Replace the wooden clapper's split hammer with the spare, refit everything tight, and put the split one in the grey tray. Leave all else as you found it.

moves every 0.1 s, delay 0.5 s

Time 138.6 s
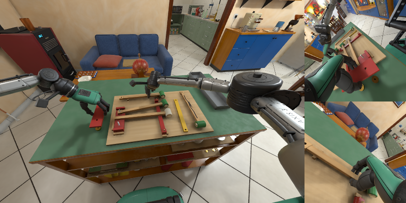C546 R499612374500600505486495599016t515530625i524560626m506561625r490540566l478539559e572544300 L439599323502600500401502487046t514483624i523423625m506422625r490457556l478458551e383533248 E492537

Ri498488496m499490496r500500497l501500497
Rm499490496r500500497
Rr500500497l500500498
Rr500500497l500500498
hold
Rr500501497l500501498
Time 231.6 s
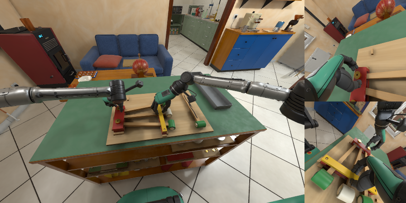C545 R516607335495600499401495486018t515530624i524563625m506563625r490543556l478542551e601541287 L460603336498600503578504438036t514478624i524427625m507427626r490460566l479461560e412536277 E492537

L500502499499487500500
hold
hold
L500500500500500500500t501499500i500501500m500503499
Rt500508498i498494498 Lt501493500i500507500m500509499
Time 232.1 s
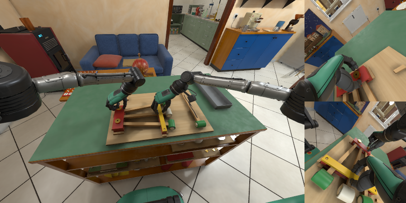C546 R516607335495600499401495486018t515531624i524563625m506563625r490543556l478542551e601540287 L460604337496600499597505524036t514478624i524427625m507427626r490460566l479461560e431535285 E492537

Lt500492500i500508500
Lt500495499i500502499m499502499
L500500500500503500500t500501500i500501500m499501500
L500500500500507500500t500501500i500502500m500502500e497494499
L500499500500517500500t500494499m500503500r500500499l500500499
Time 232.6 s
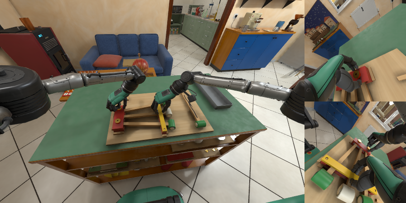C546 R516607335495600499401495486018t515530624i524563625m506563625r490543556l478542551e601540287 L460604336496600498595505530032t515476624i524429625m507431625r490460566l479461560e432536285 E492537

L500499500500529500500t501488497i499505499m500505498r500500497l501500497
L500500499500542500500t501484496i499506498m500506497
L500499500500551500500t501486496m500506498r500500497l501499497e468480488
L500499499500556500500i499507498m500506498r500500497l501500497
L500499499500557500500l500500498e459482478
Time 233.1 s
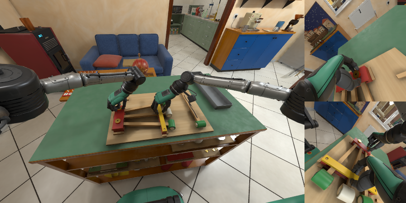C546 R516607335495600499401495486018t515530624i523563625m506563625r490543556l478542551e601541287 L460604337496600499598505518023t515473624i524435625m506435625r490460566l478461559e430534285 E492537

L500499499500557500500t500487496r500500497l500500498
L500499499500557500500m500506498l500500498e459487470
L500500499500557499500r500499497l500499498
L500500500500556499500e464495467
L500500500500550499500
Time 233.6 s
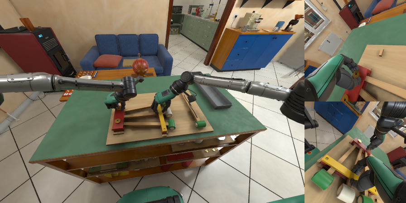C546 R516607335495600499401495486018t515530624i523563625m506563625r490543556l478542551e601540287 L460605336496600502575504434019t516470624i523436625m506436625r490460561l479461555e412525277 E492537

L500500499500544499500r500499499l500499499e489489485
Re499499500 L500500499500539499500e500479493
L500499500500532499500
L500499501500525499500m500508497r499499499l500499499e500498499
L500500502501522499500e492518497
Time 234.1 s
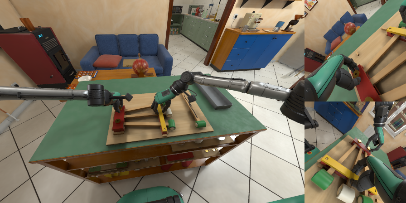C546 R516607335495600499401495486018t515530624i523563625m506563625r490543556l478542551e602540287 L460604335499600503485503401019t515470624i523436625m506436625r490459558l479460552e395521262 E492537

L499500501501523500500e487531494
L499500501500525500500e489539496
L499500501499531500500t500486496m500506498r500499500e494545499
L498500501500537500500e503543506
L498500501500543500500
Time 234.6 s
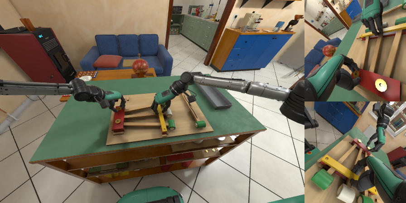C545 R516607335495600499401495486018t515530624i523563625m506563625r490543556l478542551e601541287 L460605336503600502435504424019t515470624i523436625m506436625r490458556l478458551e393518260 E492537

L499501501500550500500
L499501501500555500500t499488497
L499500501500558500500e550508540
L500500502500558501500
L500500502500558502500e568498536
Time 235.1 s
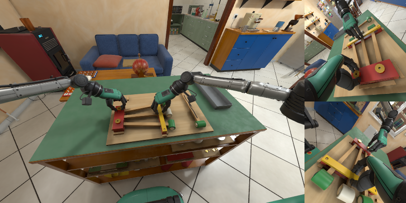C545 R516608335495600499401495486018t515530624i523563625m506563625r490543556l478542551e601541287 L460605336504600500403504474019t516470624i524435625m506436625r490457556l478458551e393538262 E492537

L500500501500553502500
L500499501500542502500
L500499501499529503500
L499499501500515503500
hold
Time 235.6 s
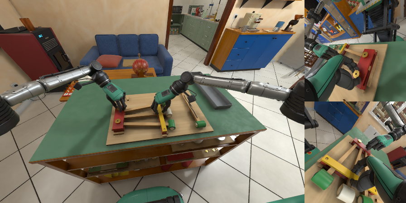C546 R516607335495600499401495486018t515530624i523563625m506563625r490543556l478542551e601541287 L459605336504600497428505569019t516470624i524436625m506436625r490457556l478458551e419543280 E492537

L499499500
hold
hold
Lt499492498i500504499m500504498
L500500500500498500500t500499500i500501500m500501500
